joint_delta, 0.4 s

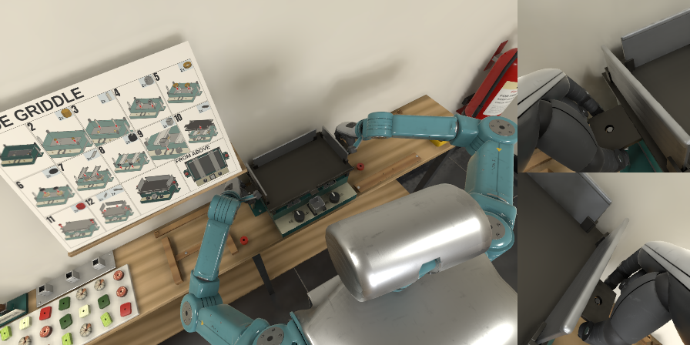R joints 96 61 -84 116 58 -72 60, 544 -263 89, 0 0 -100, 100 0 0, 24, tips 15 20 124, 15 73 125, 6 44 63. L joints 53 31 -32 116 43 -87 57, 545 117 88, 0 -42 -91, -100 0 0, 23, tips 15 -20 124, 15 -71 125, 6 -45 63. Torso joints 242. Base. Camera 71 209 912, 54 -16 -83, -45 -88 -12

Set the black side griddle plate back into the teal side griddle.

R488500496502486509507485t501509499i500491499m500500500 L486504498501492514497485t501491499i501508499m500500500 B500500500
